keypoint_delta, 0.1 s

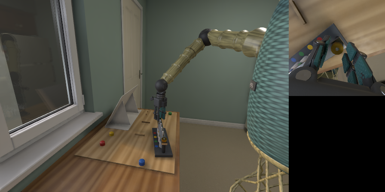R 114 434 940, -1 100 0, 80 0 60, 40. Base. Camera 563, 0 28 96, 100 -1 0

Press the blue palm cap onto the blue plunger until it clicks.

R495475487500499499501499499 B500500500
